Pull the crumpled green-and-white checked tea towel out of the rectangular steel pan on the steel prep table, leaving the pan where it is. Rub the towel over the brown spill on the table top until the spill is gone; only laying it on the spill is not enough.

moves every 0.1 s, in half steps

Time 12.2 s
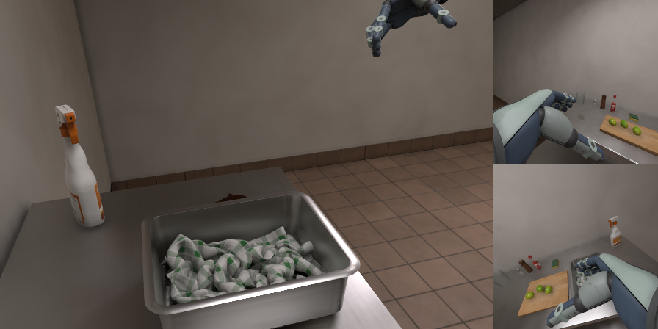C525 R558525403493544410405524519080t513490603i518589604m503590605r489590602e644489421 L657552304413545518534530589081t513510603i518411604m503411605r489410602e776527332

R502500502 L502498502
R494504501502500500500
R484512499506502501500
R464528497510504502500
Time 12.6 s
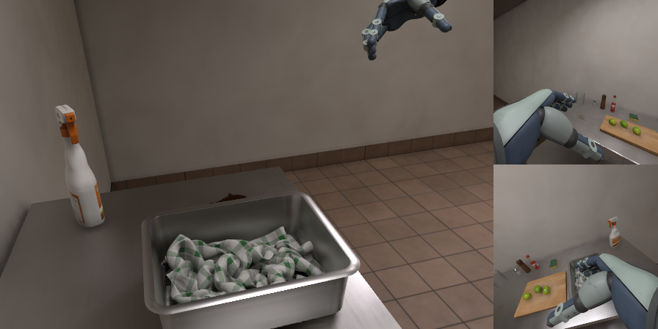C525 R555527403492547412405522520080t513490603i518589604m503590605r489590602e643490421 L657552305413545518534530589081t513510603i518411604m503411605r489410602e776527332

R442544493516506501500 L500500502
R428554491520506502500
R423560488522508504500
R421562489524508504500
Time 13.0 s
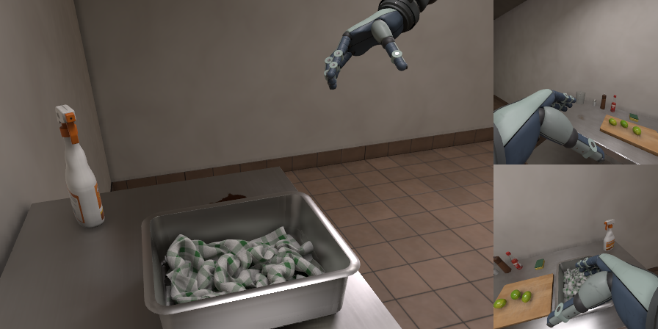C525 R539540400487559421406517528080t513490603i518589604m503590605r489590602e632494414 L657552304413545518534530589081t513510603i518411604m503411605r489410602e776527332

R423560490524508502500
R425560490524508502500e443546455
R427562488526510505500e446552451
R429566487528510505500e452556452
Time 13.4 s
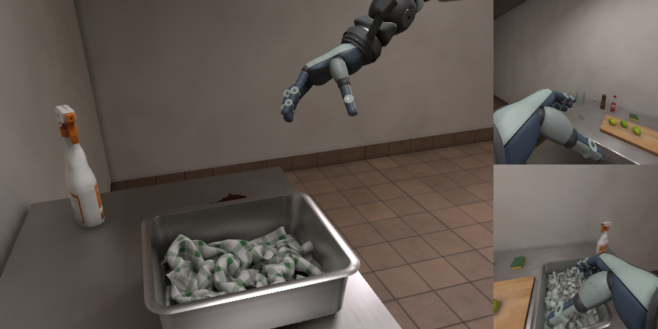C525 R523554398481573434407509536080t513490603i518589604m503590605r489590602e620503405 L657552305413545518534530589081t513510603i518411604m503411605r489410602e776527332

R431568487529510506500e454560453
R435572490524508504500e454562461
R439576491516506503500
R442580493512506502500
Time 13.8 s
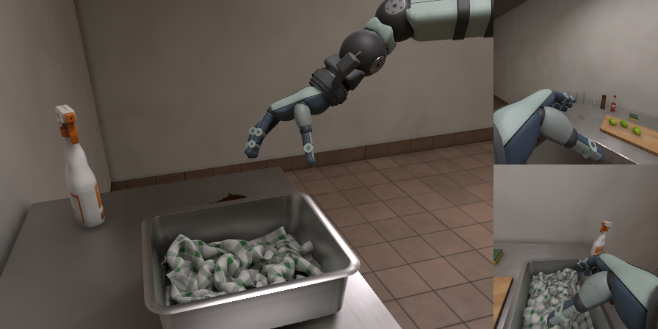C525 R508570396477582448409500542080t513490603i518589604m503590605r489590602e609515398 L657552304413545518534530589081t513510603i518411604m503411605r489410602e776527332

R446582494510504502500
R452582493510504502500
R458582494510504502500
R469568494508502501500
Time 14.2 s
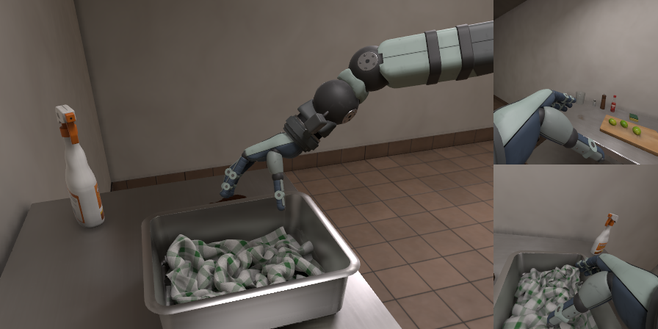C525 R498588394475586455410496544080t513490603i518589604m503590605r489590602e600528396 L657552305413545518534530589081t513510603i518411604m503411605r489410602e776527332

R480548498506502501500e479546492
R492524500
hold
hold
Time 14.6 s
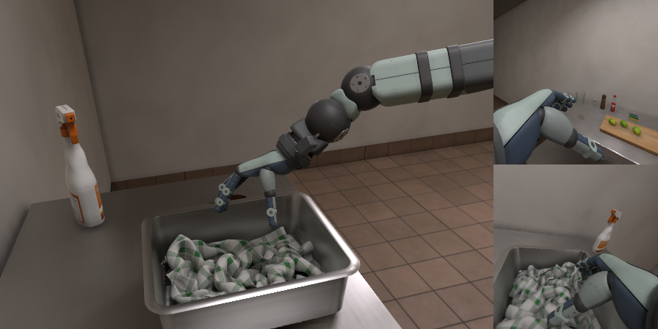C525 R496593394474586457411495544080t513490603i518589604m503590605r489590602e597534395 L657552305413545518534530589081t513510603i518411604m503411605r489410602e776527332

hold
R502498500
hold
hold
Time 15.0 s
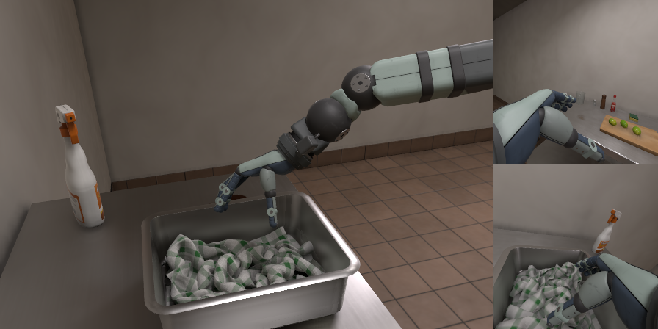C525 R496593394474586457410495544080t513490603i518589604m503590605r489590602e597534395 L657552304413545518534530589081t513510603i518411604m503411605r489410602e776527332

hold
R504496503
hold
hold
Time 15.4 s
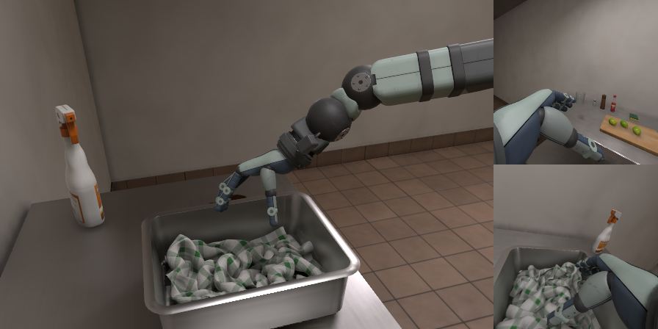C525 R496593394474586457410495544080t513490603i518589604m503590605r489590602e597534395 L657552305413545518534530589081t513510603i518411604m503411605r489410602e776527332

R502500502
R500512502
R498526500
R494550499502500500500
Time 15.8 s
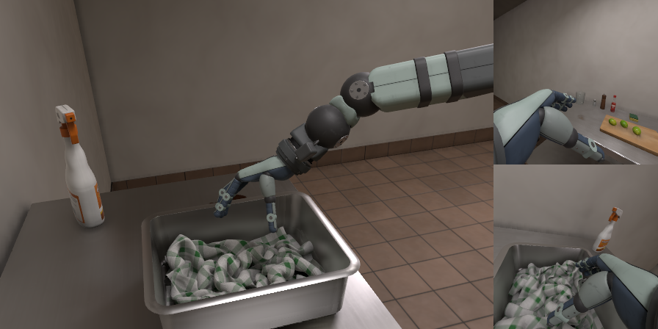C525 R495597394474586457410495544080t513490603i518589604m503590605r489590602e596535395 L657552305413545518534530589081t513510603i518411604m503411605r489410602e776527332

R492570499
R494584499
R496584499t500502501i500498501m500498500r500498500
R500572500t500505501i500495501m500495500r500495500e491554496 L502498502
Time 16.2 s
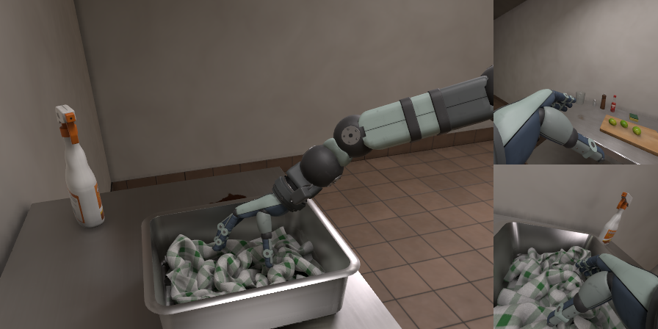C525 R494615393474587458410495544080t513491604i518588605m503589605r489589602e593545395 L657552304413545518534530589081t513510603i518411604m503411605r489410602e776527332

R504558503t500504501
R504542503500500502500t500504500i500495500m500495500r500495500
R502530502t500506500i500495500m500495500r500495500
R502516500i500495500m500495500r500495500
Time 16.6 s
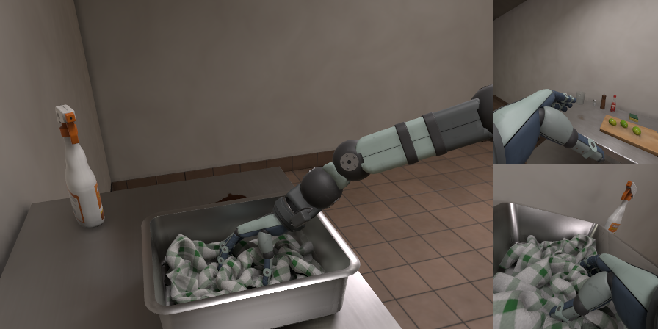C525 R494624394473587458411494544072t513497604i518581605m503582605r490582602e592553394 L657552305413545518534530589081t513510603i518411604m503411605r489410602e776527332

Rt500506500i500495500m500495500r500495500
Rt499506500i500495500m500495500r500495500
Rt499506500i500495500m500495500r500495500
Rt500506500i500495500m500495500r500495500
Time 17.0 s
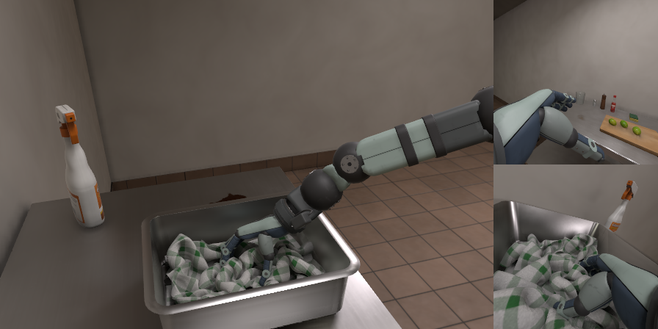C525 R494624393473587458411494544060t513504604i518575605m503577605r490577602e592553394 L657552305413545518534530589081t513510603i518411604m503411605r489410602e776527332

Rt500506500i500495500m500495500r500495500
R502498502t500506500i500495500m500495500r500495500
Rt500505500i500495500m500495500r500495500
Rt500505500i500495500m500495500r500495500
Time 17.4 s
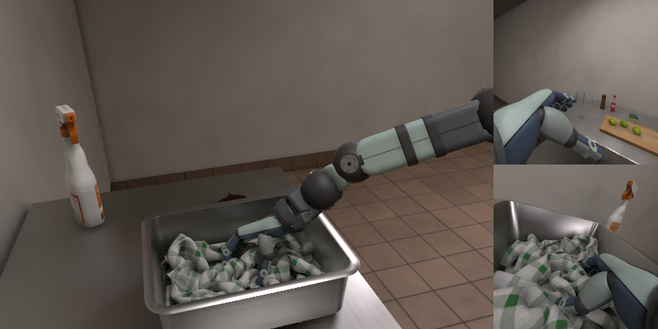C525 R494624393473587458410494544048t513509604i518569605m504571605r490572602e592553394 L657552305413545518534530589081t513510603i518411604m503411605r489410602e776527332

Rt500505500i500495500m500495500r500495500
Ri500495500m500495500r500495500
Rt500504500i500495500m500495500r500495500
Rt500504500i500495500m500495500r500495500
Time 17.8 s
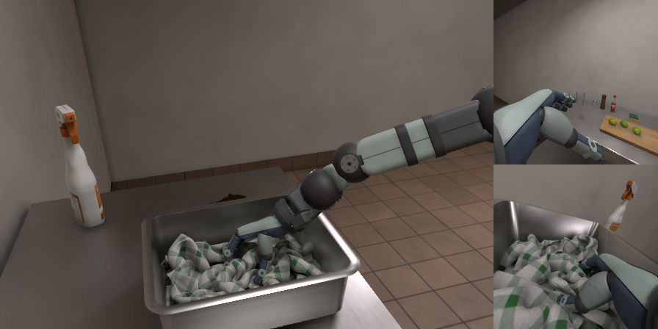C525 R494624394473587458411494544038t513514604i518563605m504565605r490566602e592553394 L657552305413545518534530589081t513510603i518411604m503411605r489410602e776527332

Ri500495500m500495500r500495500
Rt500504500i500495500m500495500r500495500
Rt500504500i500495500m500495500r499495500
Rt500504500i500495500m500495500r499495500
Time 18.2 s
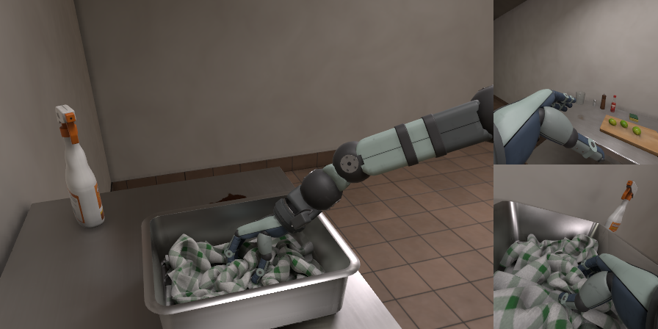C525 R494624394473587458411494544028t513518604i518557605m504559605r490561602e592553394 L657552305413545518534530589081t513510603i518411604m503411605r489410602e776527332

Rt500504500i500495500m500495500r500495500
Rt500504500i500495500m500495500r500495500
Rt500504500i500495500m500495500r500495500
Rt500505500i500495500m500495500r500495500
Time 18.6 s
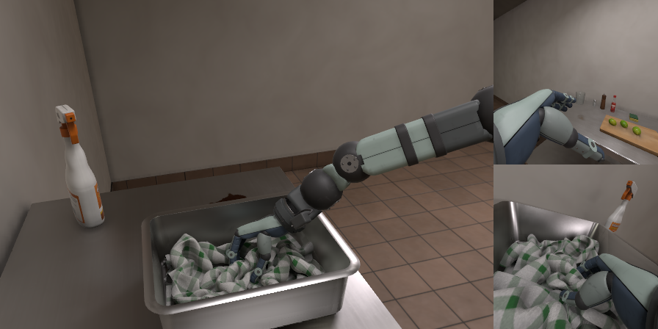C525 R494624394473587458411494544019t513521605i518552605m504554605r489556602e592553394 L657552305413545518534530589081t513510603i518411604m503411605r489410602e776527332

Rt499505500i500495500m500495500r500495500
Rt499505500i500494500m500495500r500494500
Rt499506500i500494500m500495500r500494500
Rt500506500i500494500m500494500r500494500
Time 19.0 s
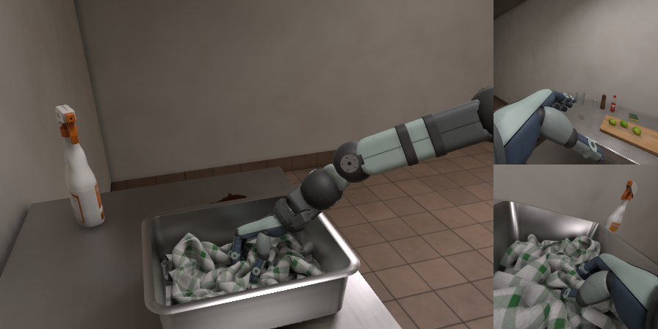C525 R494624394473587458410494544009t513525605i518546606m504548606r489550603e592553394 L657552305413545518534530589081t513510603i518411604m503411605r489410602e776527332

Rt500507500i500493499m500494500r500494499
R502498500t500508499i500493498m500494499r500494499
R502486500t499508499i500494498m500494499r500494500
R502468502t500504499m500494500r500495500
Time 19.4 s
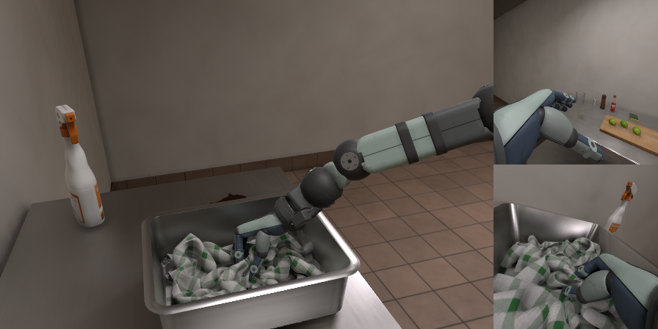C525 R494622393473587458410494544002t513528606i518542606m504543606r489544603e592552394 L657552304413545518534530589081t513510603i518411604m503411605r489410602e776527332

R502438502t500504499i499499500r500494500
R502410502t501517495i499492497m500496497r500495499e513452498
R501394504t503529488i498485493m500493495
R503392507t504538480i497480489m501491493
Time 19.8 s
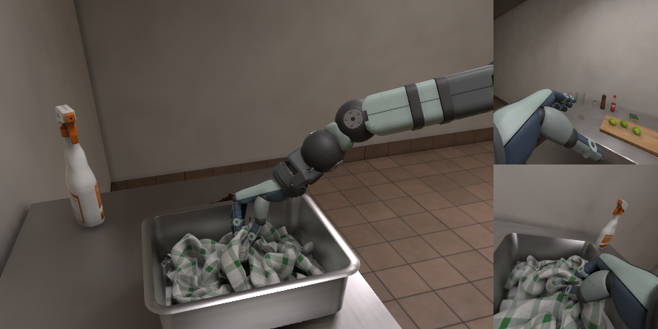C525 R494603394473586457411494544001t513529606i518542606m502542606r489539602e594542394 L657552305413545518534530589081t513510603i518411604m503411605r489410602e776527332

R502392509t504537481
R500390510
R500390512500502500500
R501392514m503490494e508456522
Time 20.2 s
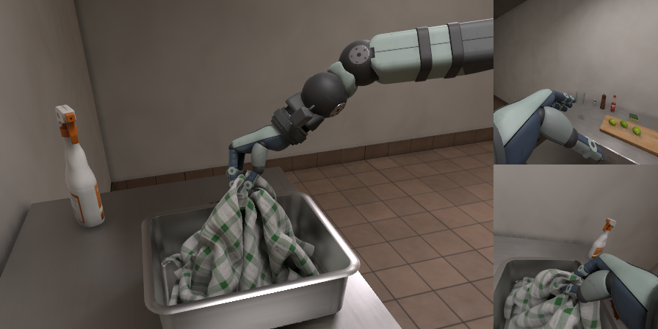C525 R493580396473586458411494545000t513530605i519543606m501542606r489539602e597529398 L657552305413545518534530589081t513510603i518411604m503411605r489410602e776527332

R501392514500504500500
R501392516
R501392518500504500500
R500394520
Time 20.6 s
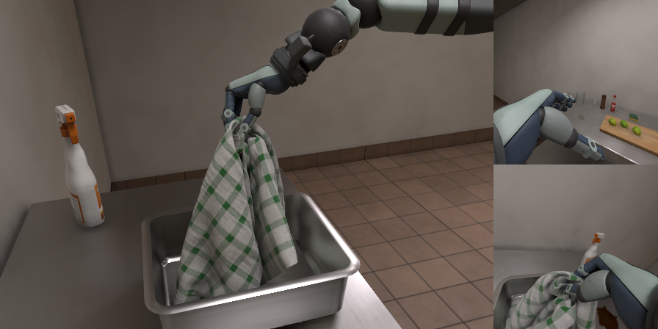C525 R493557399472587459412494548000t513530605i519543606m503543606r489539602e599519405 L657552304413545518534530589081t513510603i518411604m503411605r489410602e776527332

R500396522498504500500
R500400522
R501422516500502500500
R502448511
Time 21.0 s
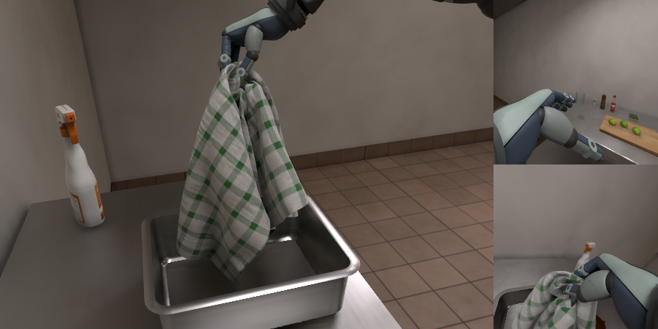C525 R493539403471587459413495549000t513530605i519543606m503543606r489539602e598513416 L657552305413545518534530589081t513510603i518411604m503411605r489410602e776527332

R501474504
hold
hold
R504498501500502502500
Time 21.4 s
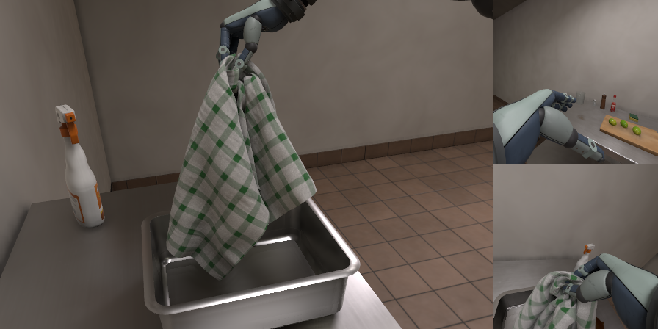C525 R492537403471587459413495549000t513530605i519543606m503543606r489539602e597512419 L656552304413545518534530589081t513510603i518411604m503411605r489410602e776527332

hold
hold
hold
hold
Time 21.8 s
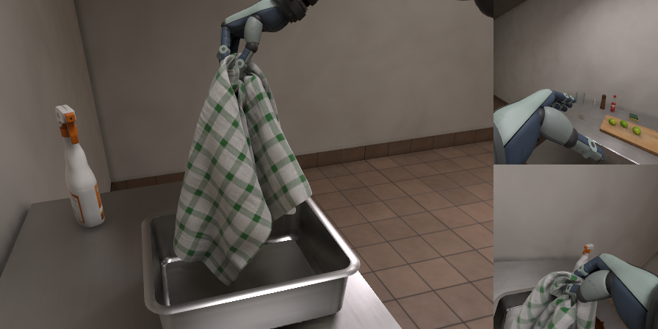C525 R492537403470586459414494550000t513530605i519543606m503543606r489539602e597512418 L657552305413545518534530589081t513510603i518411604m503411605r489410602e776527332

hold
R506498501
hold
hold
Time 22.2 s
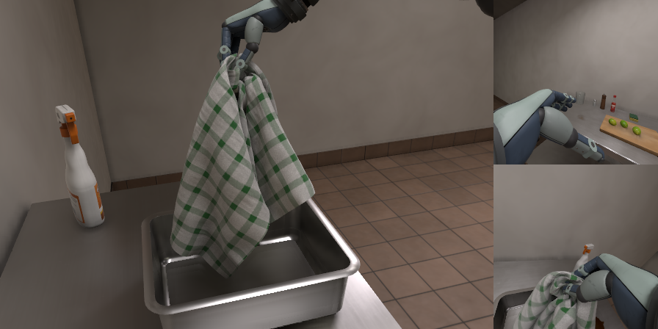C525 R493537403470586459414494550000t513530605i519543606m503543606r489539602e598512417 L657552305413545518534530589081t513510603i518411604m503411605r489410602e776527332

R504498503
hold
hold
hold
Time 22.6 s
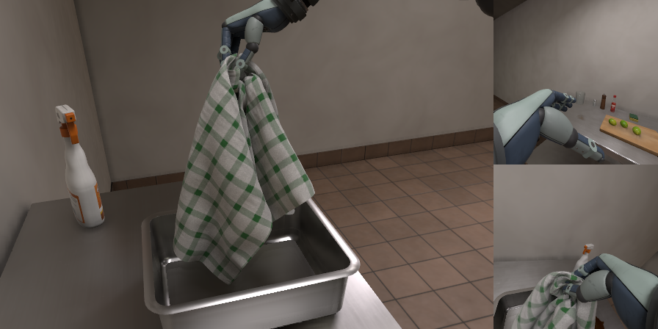C525 R493537403470586459414494550000t513530605i519543606m503543606r489539602e598512417 L657552305413545518534530589081t513510603i518411604m503411605r489410602e776527332

hold
hold
hold
hold
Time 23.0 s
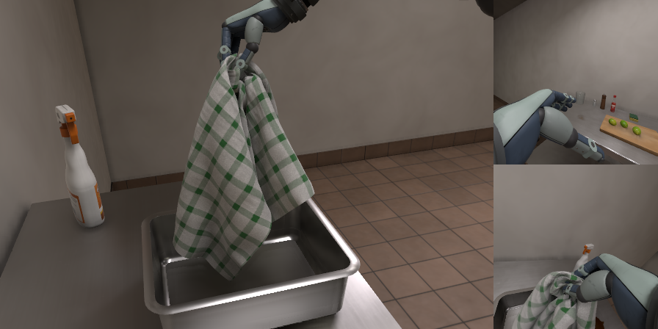C525 R493537403470586459414494550000t513530605i519543606m503543606r489539602e598512417 L657552305413545518534530589081t513510603i518411604m503411605r489410602e776527332

hold
hold
hold
hold
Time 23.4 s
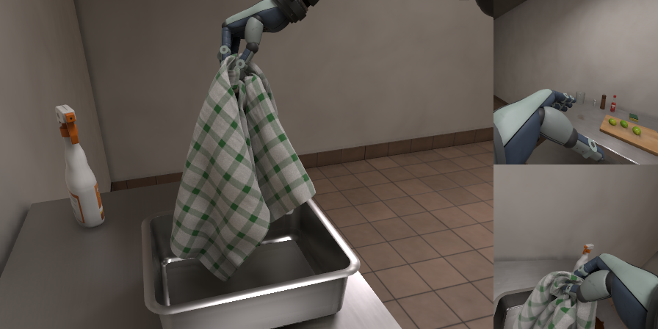C525 R493537403470586459414494550000t513530605i519543606m503543606r489539602e598512417 L657552305413545518534530589081t513510603i518411604m503411605r489410602e776527332

hold
hold
hold
hold
